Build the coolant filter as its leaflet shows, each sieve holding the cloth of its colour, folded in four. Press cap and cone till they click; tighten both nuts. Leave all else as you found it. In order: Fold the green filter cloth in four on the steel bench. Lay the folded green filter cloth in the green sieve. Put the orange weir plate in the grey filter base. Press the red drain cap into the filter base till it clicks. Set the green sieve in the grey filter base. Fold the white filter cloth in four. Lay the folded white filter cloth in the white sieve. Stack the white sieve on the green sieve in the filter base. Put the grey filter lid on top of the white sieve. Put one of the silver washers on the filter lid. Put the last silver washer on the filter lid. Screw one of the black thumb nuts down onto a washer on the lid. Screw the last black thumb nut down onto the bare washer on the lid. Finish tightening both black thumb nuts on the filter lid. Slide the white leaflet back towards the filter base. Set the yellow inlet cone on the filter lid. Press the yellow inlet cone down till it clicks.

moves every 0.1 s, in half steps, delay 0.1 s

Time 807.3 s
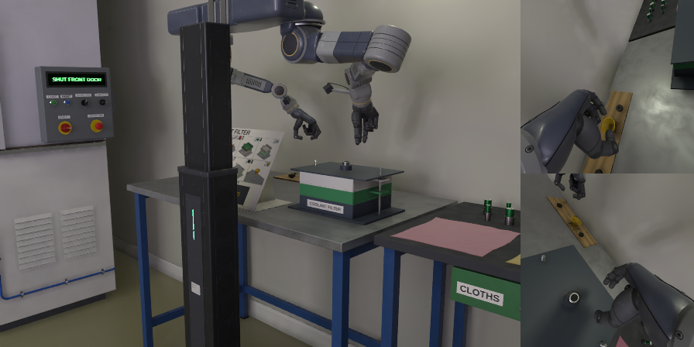C510 R581541648500600500539500592052t515513624i523580626m507580625r490541566l478540559e574477546 L546553748500600500400500499018t517477606i517432608m506457574r490460566l478461560e446479757

R514488498500480500500 L504534564501466498500t500497499i500503499m500500499r500500499l501500500
R514488498500480500500 L504534564501466498500t500499500i499497501m500500501r500500501
R512488497500480500500 L502534562502466501500t500502501i499495502r500500501l500500501
R515488497502482501500e507454513 L503536561502466501500m500500501
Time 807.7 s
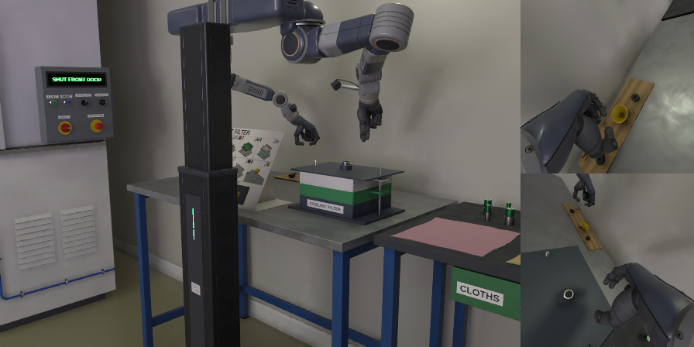C510 R585539648500600499525501597052t515513624i523580626m507580625r490541566l478540559e577464548 L548561762500600499404500473013t517473606i517434607m506457574r490460566l479461559e447484756

R514488498502482501500e505466509 L505534562501466498500
R514488498500480500500e505484507 L504534564501466498500
R514488498501480498500 L503534564503466500500
R514488498500480500500 L503534561502466501500
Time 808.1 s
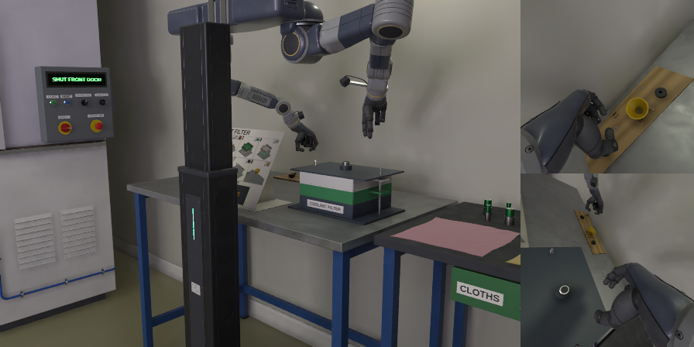C510 R588536648500600500510500599052t515513624i523580626m507580625r490541566l478540559e578457550 L549569777500600499414500449015t517474606i517432608m506457574r490460566l478461560e451491755

R512488497500480500500 L503534561500466500500
R510492497500486500500 L503524545501476498500
R504496498500494500500 L501510518503490500500
L498500503
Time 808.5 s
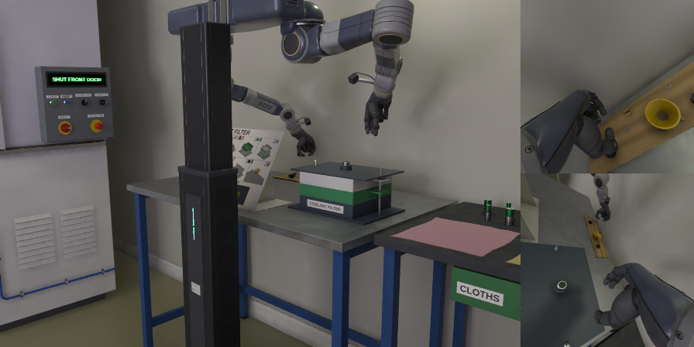C510 R591534647500600500499500600052t515513624i523580626m507580625r490541566l478540559e578461549 L550576788500600500426500432015t517474606i517432608m506457574r490460566l478461560e458496753

hold
hold
hold
R498502499 L498500499
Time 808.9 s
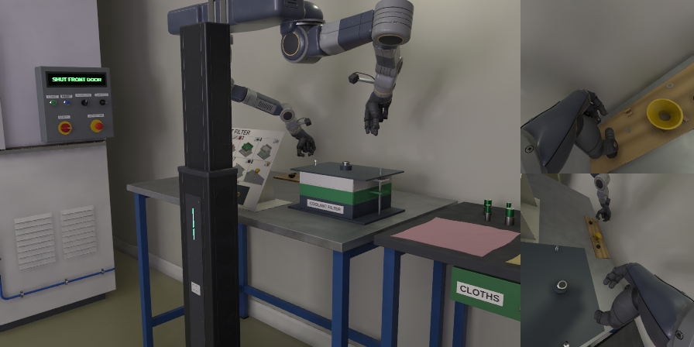C510 R591534647500600500498500600052t515513624i523580626m507580625r490541566l478540559e578461549 L550576788500600500427500432015t517474606i517432608m506457574r490460566l478461560e458497753

R498512499e503510502 L498510499e505506504
R498526499e503526502 L498526499e505522504
R498538499e502540501 L498538499e504538501
R497542500e502544501 L498542499e503544500
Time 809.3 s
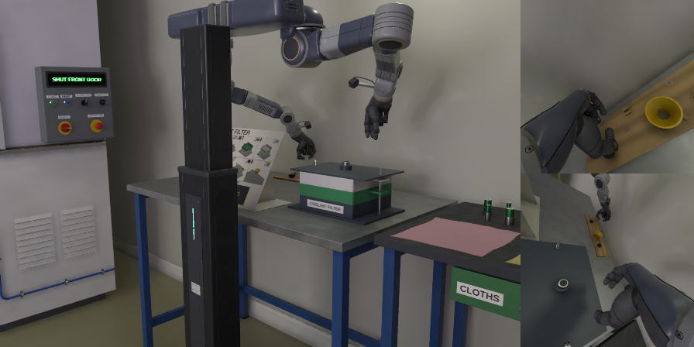C510 R591539647500600500498500600052t515513624i523580626m507580625r490541566l478540559e578464549 L550580788500600500426500432015t517474606i517432608m506457574r490460566l478461560e458499754

R496538499e502540501 L498538499e502540501
R497524498e502526501 L498524499e502526501
hold
hold
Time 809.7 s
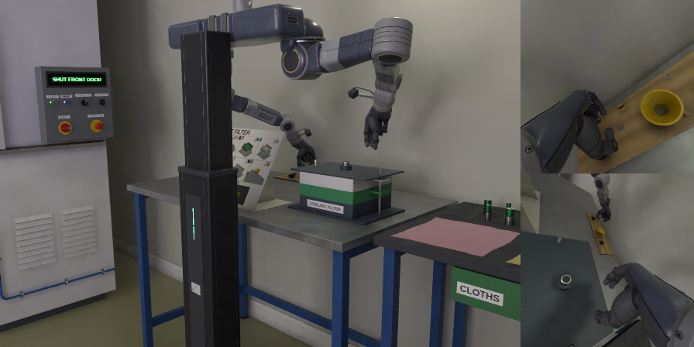C510 R591546647500600500498500600052t515513624i523580626m507580625r490541566l478540559e577472549 L550587788500600500426500432015t517474606i517432608m506457574r490460566l478461560e458507754

hold
hold
hold
L497516500
L494532501498498499500
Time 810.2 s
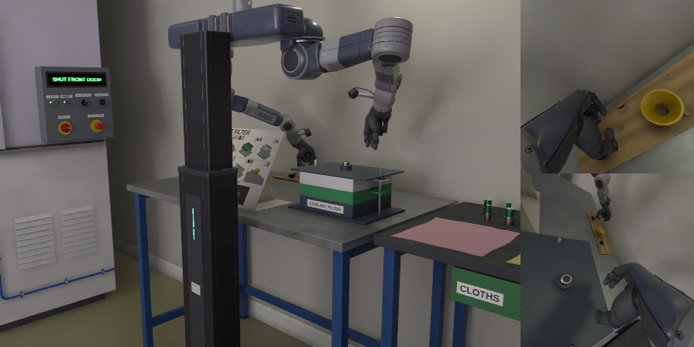C510 R591545647500600500498500600052t515513624i523580626m507580625r490541566l478540559e578472549 L550587788500600500426500432015t517474606i517432608m506457574r490460566l478461560e458507754

L496538499
L497536500
L497530500
L498524499
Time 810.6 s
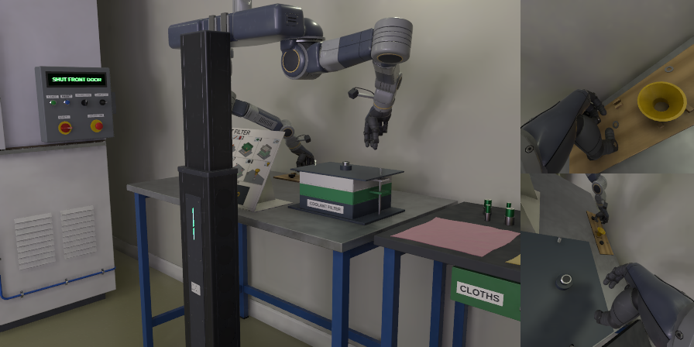C510 R591546647500600500498500600052t515513624i523580626m507580625r490541566l478540559e577472549 L549596788500600499427500432015t517474606i517432608m506457574r490460566l478461560e460512751

L497520498
L497518498
hold
L498502499
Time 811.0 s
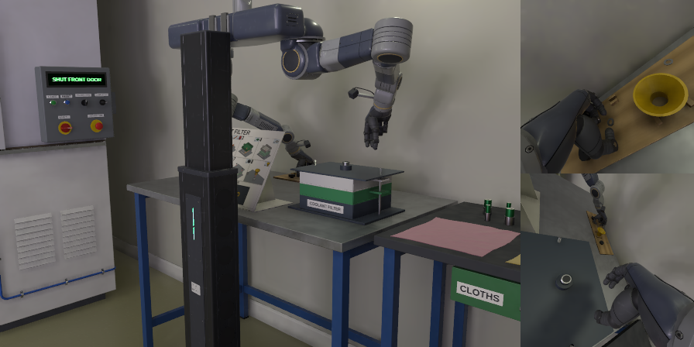C510 R591546647500600500498500600052t515513624i523580626m507580625r490541566l478540559e577472549 L549600788500600500427500432015t517474606i517432608m506457574r490460566l478461560e461514751

hold
hold
L498500499
L498504499
L498504499
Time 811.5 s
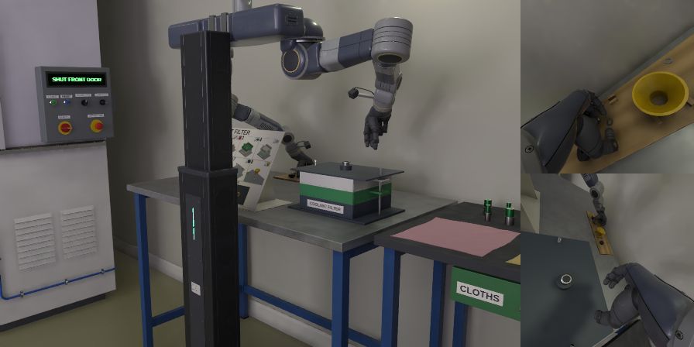C510 R591546647500600500498500600052t515513624i523580626m507580625r490541566l478540559e577472549 L549601789500600500427500432015t517474606i517432608m506457574r490460566l478461560e462515750

L498504499
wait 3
L498502499
hold
hold
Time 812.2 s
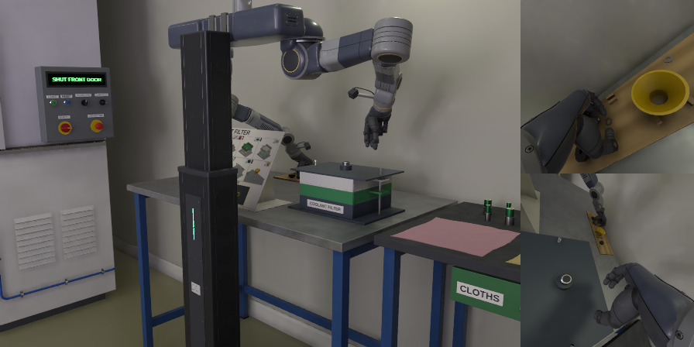C510 R591546647500600500498500600052t515513624i523580626m507580625r490541566l478540559e578472549 L549601789500600500427500432015t517474606i517432607m506457574r490460566l478461560e462515750

L497502498
L497504498
hold
Li500499501
hold
Li500499502
Lt500496500i500503501
Li500504501
Lt500496500
Lt500497500i500504500
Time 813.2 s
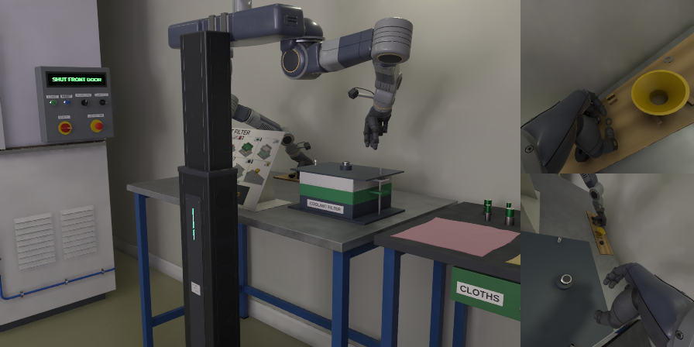C510 R591546647500600500498500600052t515513624i523580626m507580625r490541566l478540559e578472549 L549602789501600500427500432011t517471606i518435607m506457574r490460566l478461560e462515750

Li500504501
Lt500498500i500504501
Lt500498501i500504501
Lt500497500i500504500
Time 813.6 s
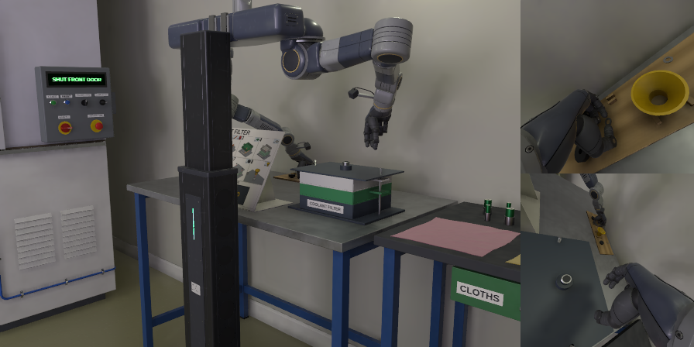C510 R591546647500600500498500600052t515513624i523580626m507580625r490541566l478540559e578472549 L549601789501600500427500432006t517468606i518438607m506457574r490460566l478461560e462515750

Li500505500
Lt500497500
Lt500501500i500501500
Lt501498499i501502499m500500498r500500499l501500499
Lt501498498i501503498m500500497r500500497l501500497
